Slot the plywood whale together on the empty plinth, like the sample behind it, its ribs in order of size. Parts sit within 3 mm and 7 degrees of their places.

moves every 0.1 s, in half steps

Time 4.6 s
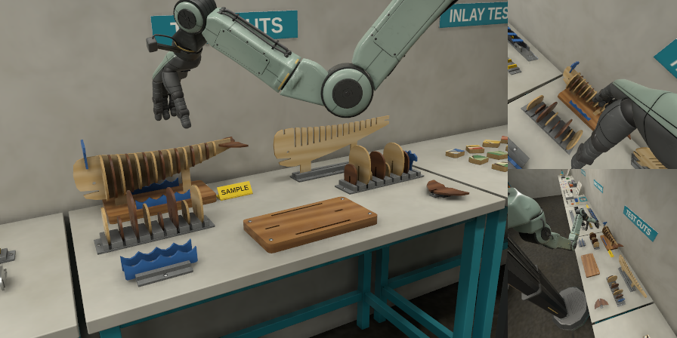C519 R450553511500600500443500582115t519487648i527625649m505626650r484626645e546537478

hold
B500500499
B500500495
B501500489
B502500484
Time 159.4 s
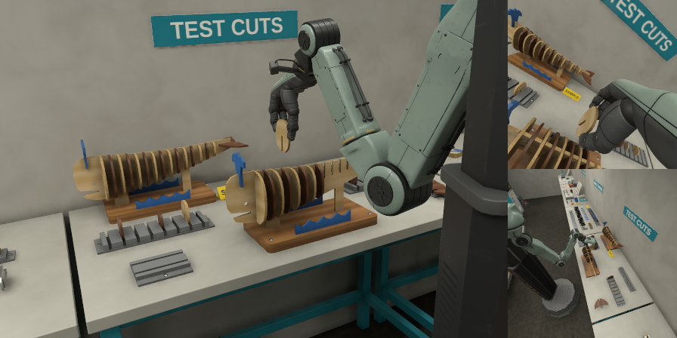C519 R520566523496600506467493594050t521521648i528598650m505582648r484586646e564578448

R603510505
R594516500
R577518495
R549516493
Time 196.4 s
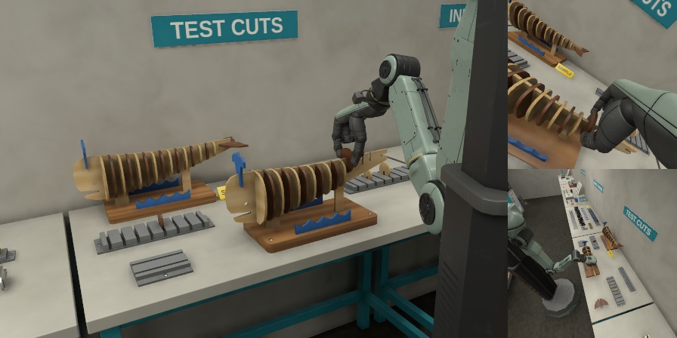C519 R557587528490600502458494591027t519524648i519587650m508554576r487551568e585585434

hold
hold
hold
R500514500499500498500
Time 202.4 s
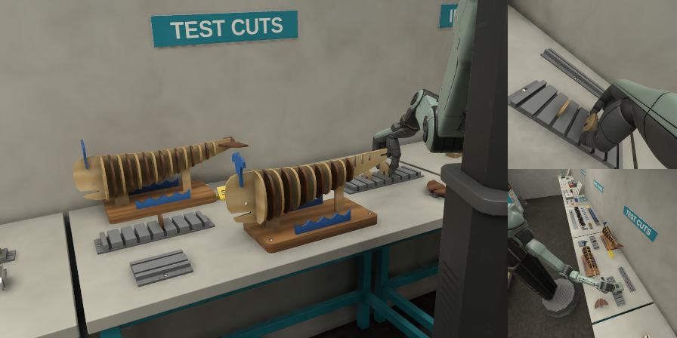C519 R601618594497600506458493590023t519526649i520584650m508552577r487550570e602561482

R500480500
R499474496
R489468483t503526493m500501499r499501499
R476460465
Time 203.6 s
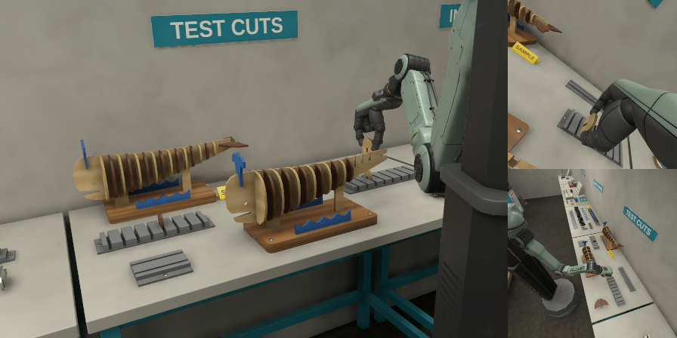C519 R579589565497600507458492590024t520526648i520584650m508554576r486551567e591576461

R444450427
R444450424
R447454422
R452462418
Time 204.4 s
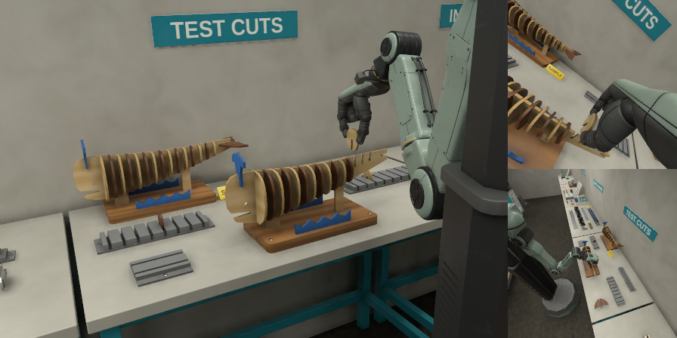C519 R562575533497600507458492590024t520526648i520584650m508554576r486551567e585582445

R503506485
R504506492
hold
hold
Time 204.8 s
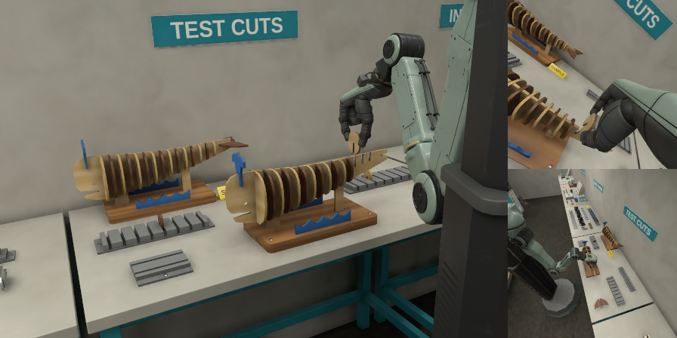C519 R562576531497600506458493590024t520526648i520584650m508554576r486551567e585583443

hold
R500506503496500498500
R500510503494500500500
R500516503497500500500
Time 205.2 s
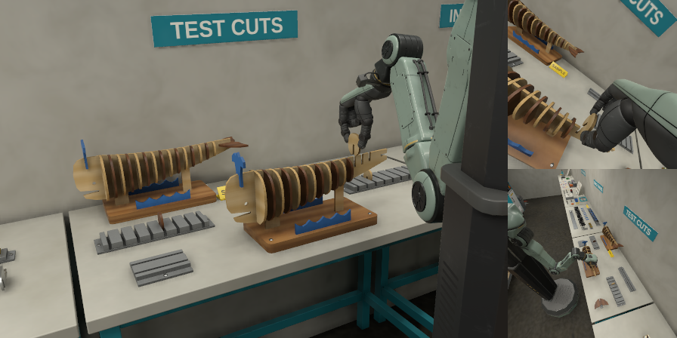C519 R562577531497600504458495591024t520526648i520584650m508554576r486551567e585583444

R500522500
R499530498
R500538500t501525494
R500538500
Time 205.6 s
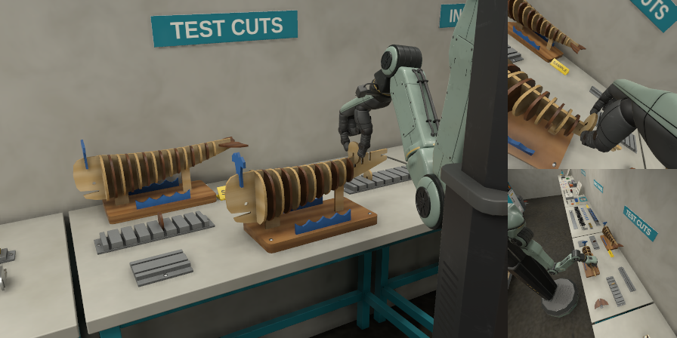C519 R562584531498600504458495591024t520526648i520584650m508554576r486551567e585584439

R500530500
R500522500
R502516499
R500512500
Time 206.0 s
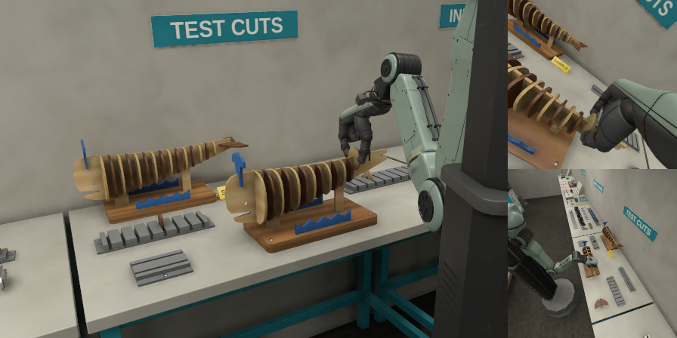C519 R562587531498600504458495591024t519526648i520584650m508554576r486551567e586584436

hold
hold
hold
R500522497502502493500
R499540496505504491500
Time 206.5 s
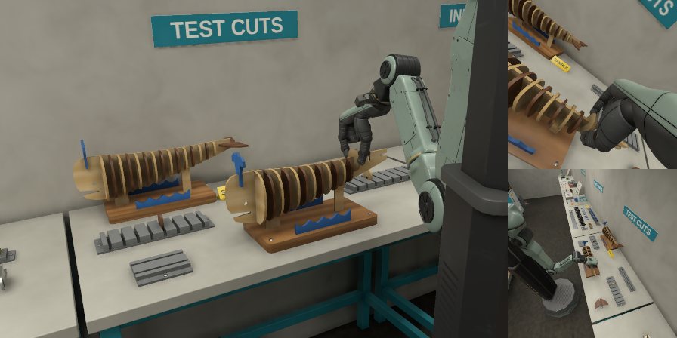C519 R562589531500600505458496591024t519526648i520584650m508554576r486551567e585585435

R499536496505502493500
R500520500
Rt503525494
hold
R500508500
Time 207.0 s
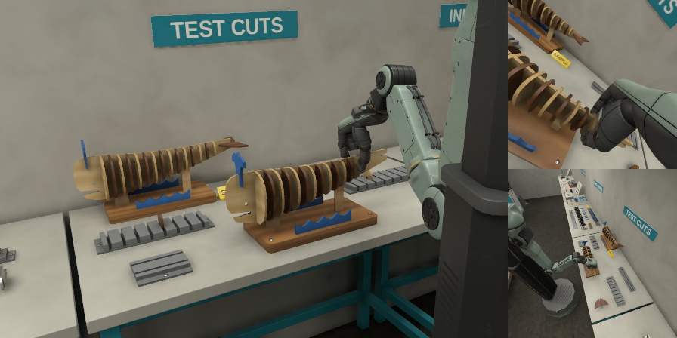C519 R562593531502600507459495591024t519526648i520584650m508554576r486551567e585585431

hold
Rt502519496i502482496
R500506500t501506499i501494499
R500504500t500499500i500501500
R500502500
R500500500t500499500
R500492500i500500499
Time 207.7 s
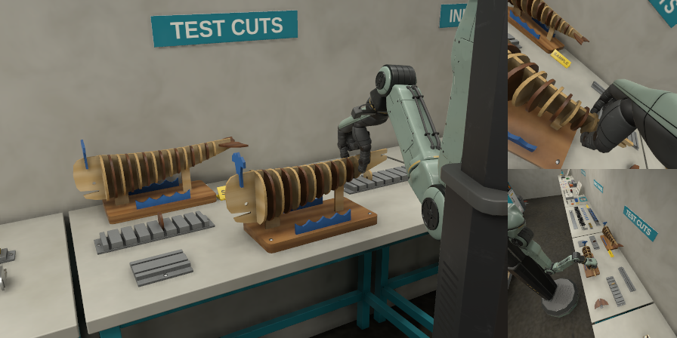C519 R562593531503600507459495591027t519524648i520586650m508554576r486551567e585585431

R497480500t500497500i500502500
R489462499t500494500i500507500m500499504r500499503
R475448498t500492500i500509500m500499507r501498507
R451438494t501495500m500500507r501497508
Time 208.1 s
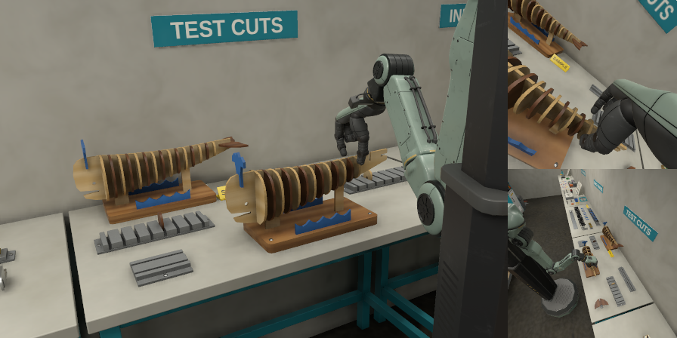C519 R559585531502600507459494591035t519518649i520593650m508553579r486550571e584584436

R430438491m500500507r500498508
R414446491498500501500m500500506
R406460490m500499505r500500503
R399474488m500500503
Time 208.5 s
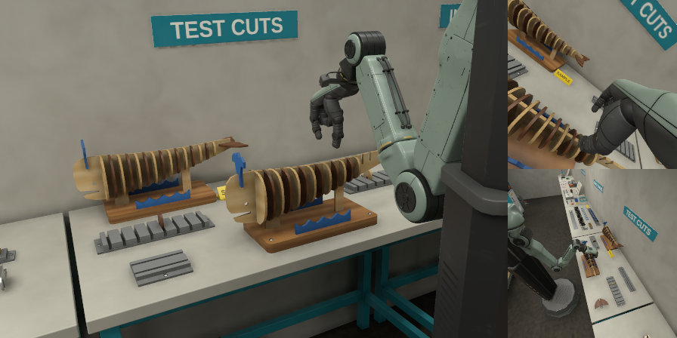C519 R541573529502600507459495591039t520516648i520596650m508553588r486548579e576581445

R396482488
R396490488500500503500r500500501
R396498488
R398500487500498503500
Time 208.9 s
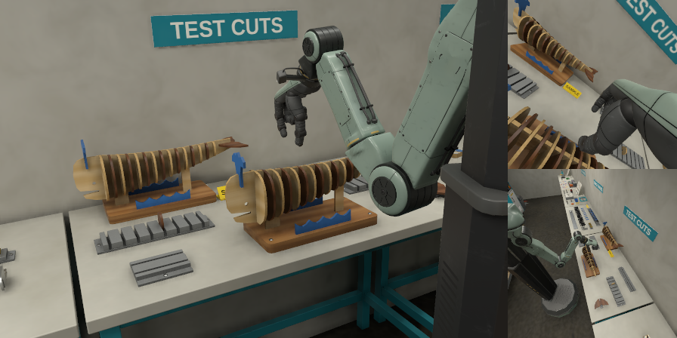C519 R518571526502600506460495591039t520516648i520596650m508553589r487548580e565579449

R398502487
R396504488
R396504488
R396504488501498504500
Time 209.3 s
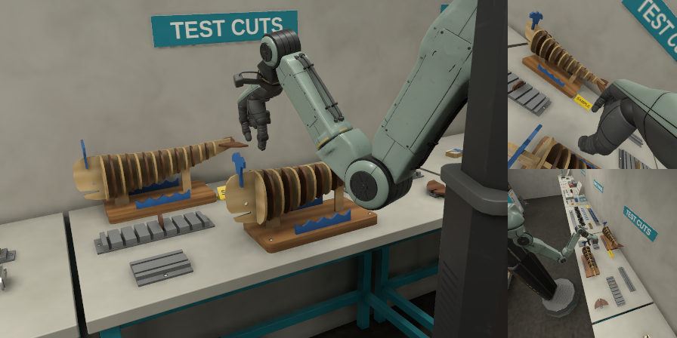C519 R495572523501600506459495591039t520516648i520596650m508553589r487548580e554575450

R396502488
R398502487
R396504488
R396510488501500504500
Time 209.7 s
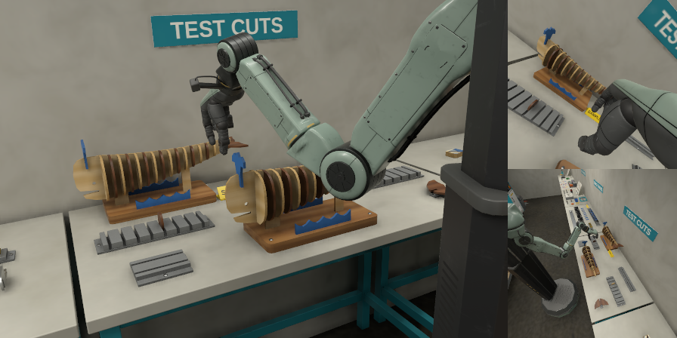C519 R471573521500600506458495591039t520516648i520596650m508553589r487548580e542569450

R399518488
R403530490
R409540490
R416556490501498504500
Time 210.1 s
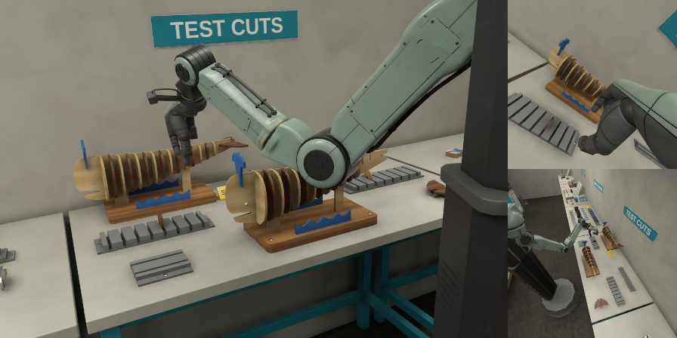C519 R449579518499600506459494591039t520516648i520596650m508553589r487548580e531563450

R425570492
R444584495
R459592498
R476590499
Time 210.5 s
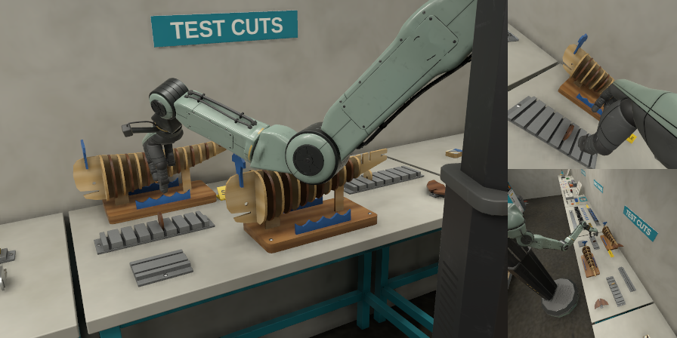C519 R435596516499600506458494591039t520516648i520596650m508553589r487548580e527561448

R489578499
R497556500
R501534502500500503500
R503518503
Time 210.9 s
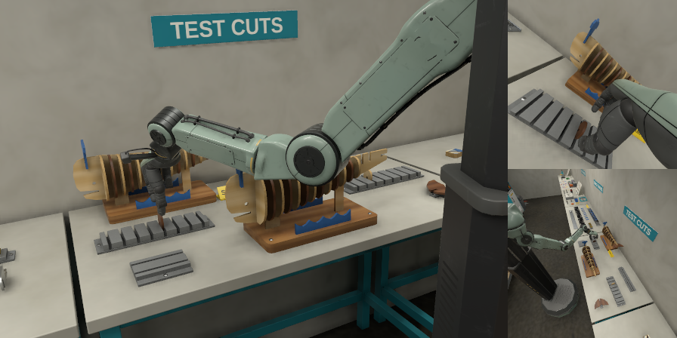C519 R433609516498600506458493591039t520516648i520596650m508553589r487548580e527561447

R503512500
R500506500
hold
hold
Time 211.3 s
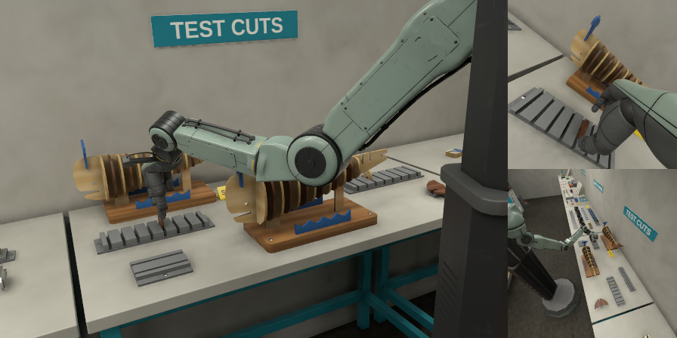C519 R433611516497600506458493591039t520516648i520596650m508553589r487548580e528561447

hold
R501524502t500504500i500497500
R501548502t500507500i500493500
R501544502t500510500i500490500
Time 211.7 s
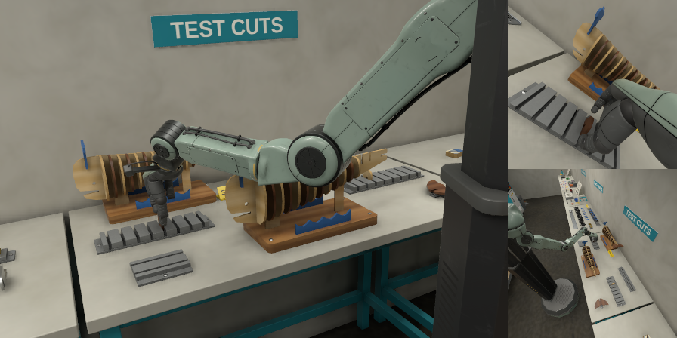C519 R433617516497600506458493591032t520521649i520591650m508553589r487548580e528562447

R500524500t499511500i500489500
R502510499t499510500i500490500
Rt499500500i500499500
Rt501508498i501491498m500500498r500501498
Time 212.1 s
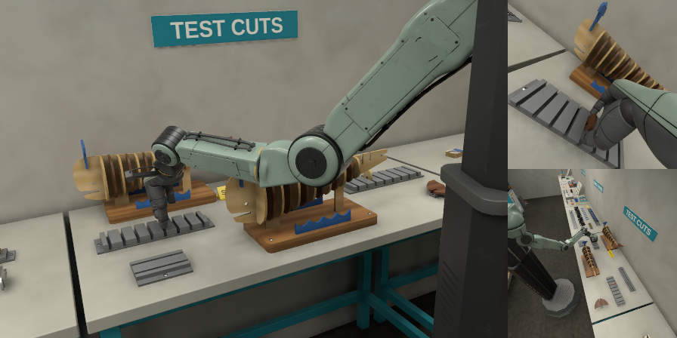C519 R434619516497600506458493591023t519527649i520585650m508553589r487548580e528562447

Rt502517495i503481495m500500496r500500496
Rt503523494i504477494
Rm500500496r500500496
Rt502524494i503476493m500500496r500500497
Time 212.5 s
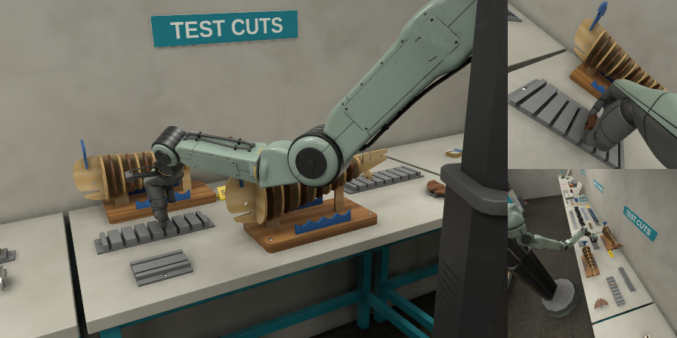C519 R434619516497600506458493591020t520529648i521582650m508553584r486548575e528562447

Rm500500496r500500497
Rm500500496r500501497
hold
Rm500500497r500501497
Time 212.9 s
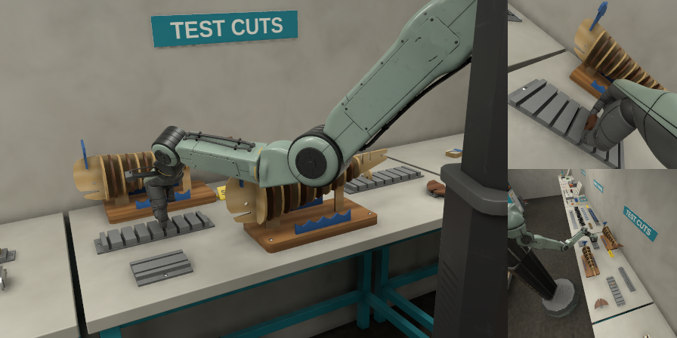C519 R434619516497600506458493591020t520529648i520582649m508553579r486549571e528562447

R500494500m500500497r500501497
R500486500
R500480500m500501498r500501498
R504476502
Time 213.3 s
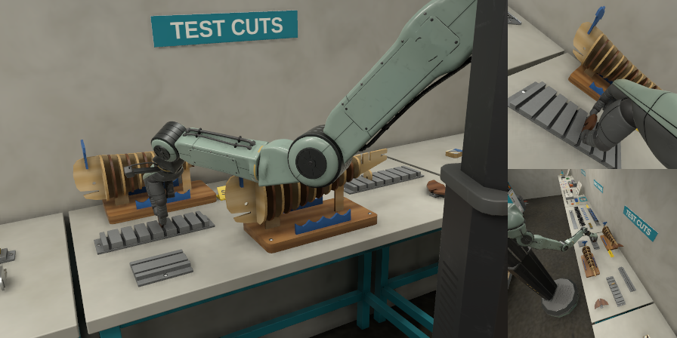C519 R434616516497600506458493591020t520529648i520582649m508554576r486551568e528562447

R521468503
R542460507
R563450510
R577442511
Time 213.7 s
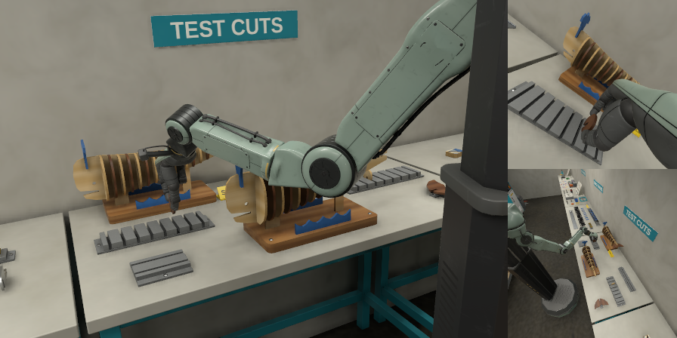C519 R444606518497600507458493590020t520529648i520582649m508554576r486551568e534566446

R586444512
R590446514
R591450515
R592454517
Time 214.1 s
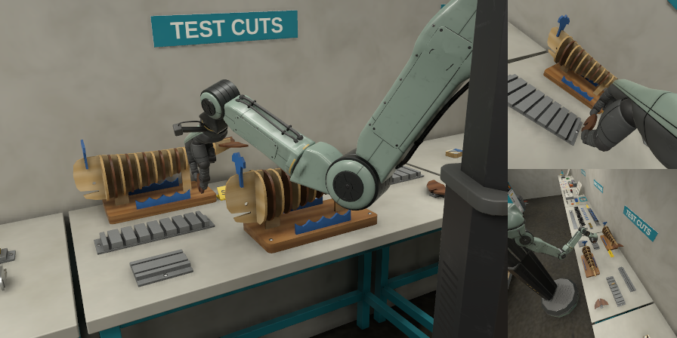C519 R464594521496600507458492590020t520529648i520582649m508554576r486551568e545573445

R595460517
R597462516
R598466517
R599470519
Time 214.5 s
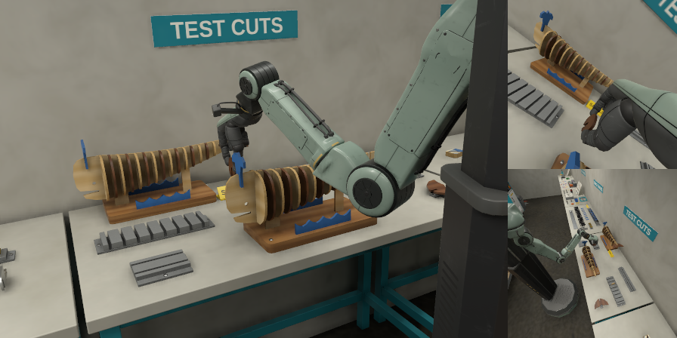C519 R485586524496600507458492590020t520529648i520582649m508554576r486551568e555577445

R601474517
R602476519
R602480519
R602480519
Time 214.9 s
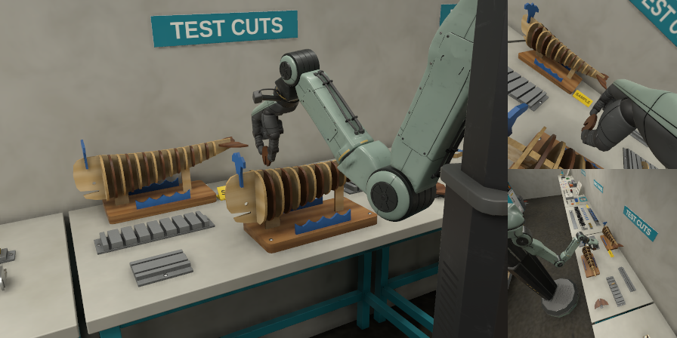C519 R507581528496600507458493590020t520529648i520582649m508554576r486551568e565580445

R602480519
R602480519
R602482519
R602480519
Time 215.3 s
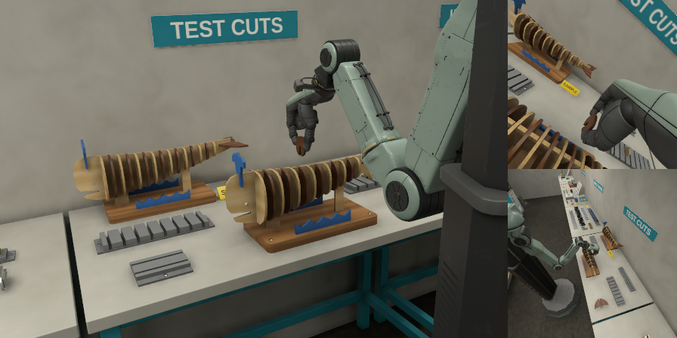C519 R530576532496600506458493590020t520529648i520582649m508554576r486551568e573581446

R601482517
R599484516
R602488513
R600492510
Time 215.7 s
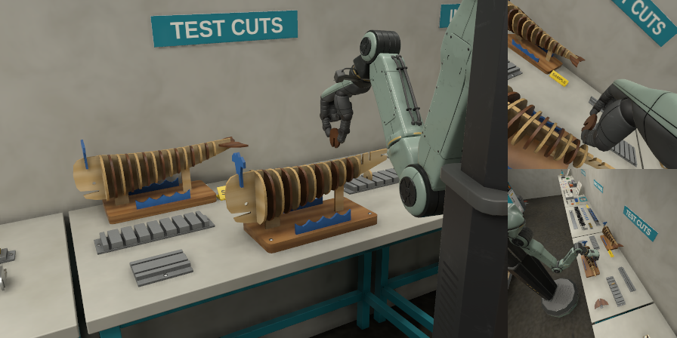C519 R553573535496600506458493590020t520529648i520582649m508554576r486551568e581581448

R588502505499500498500
R572510499
R547512494
R525512492
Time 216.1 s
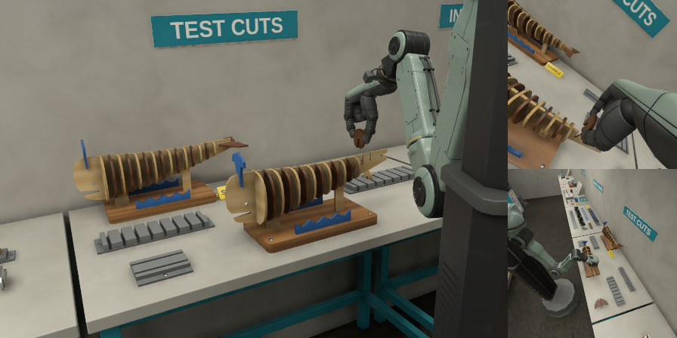C519 R567575534497600506458493590020t520529648i520582649m508554576r486551568e586582447

R510512494
R505508496
hold
hold
hold
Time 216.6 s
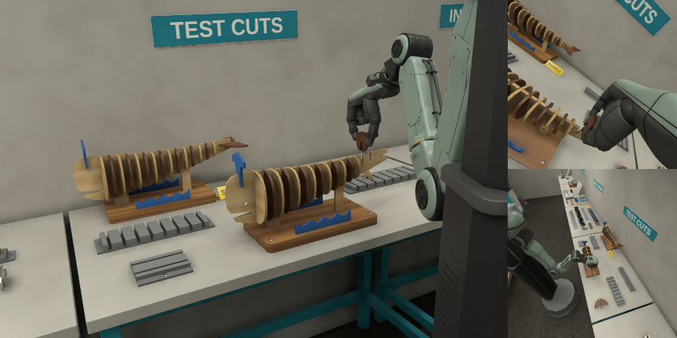C519 R568576534497600506458493590020t520529648i520582649m508554576r486551568e587582445

R499506498499502498500
R499512498499502496500
R499518498
R499522498
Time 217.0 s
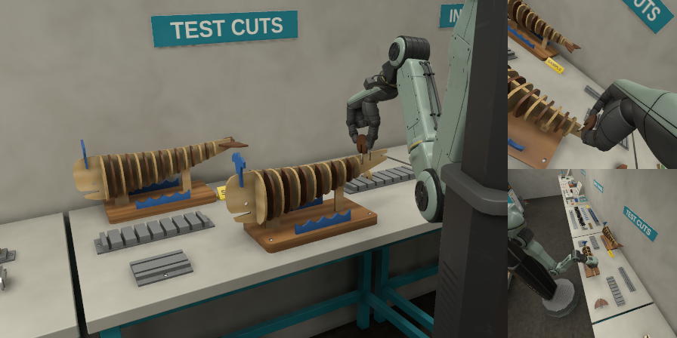C519 R568579533499600505459495591020t520529648i520582649m508554576r486551568e586583443

R500528500t503524494r500501500
R500534500
R500532500
R500526500
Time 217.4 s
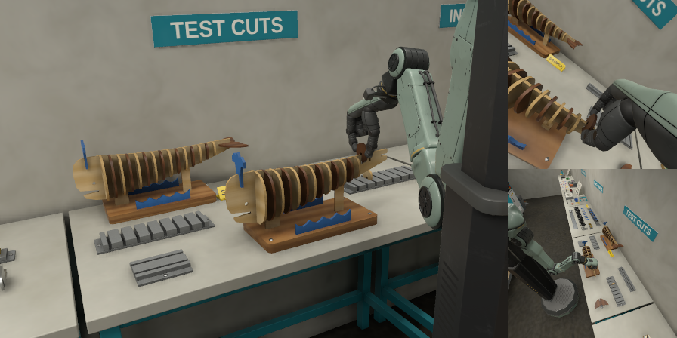C519 R568585533499600505458495591020t520529648i520582649m508554576r486552568e587584439

R500520500
R500516500
hold
hold
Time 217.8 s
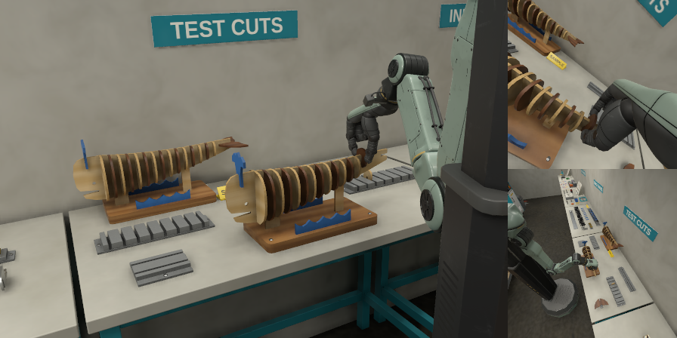C519 R568588533499600505459495591020t520529648i520582649m508554576r486552568e587584437

hold
R500518500
R499534498502498499500
R499530498
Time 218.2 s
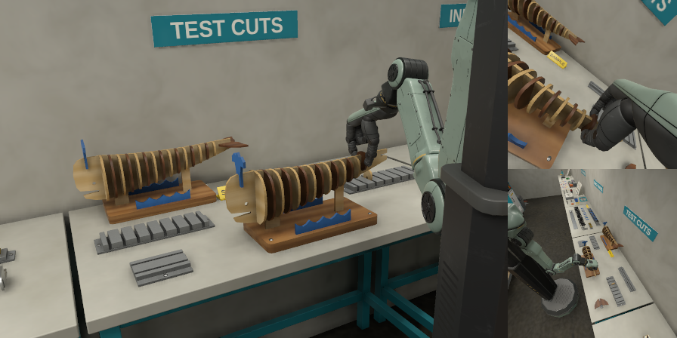C519 R568591533499600506458494591020t520529648i520582649m508554576r486552568e587585434

R500518500
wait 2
R500506500t501512497i502488497
R500504500t501500500i500499500
R500502500t500499500i500501500
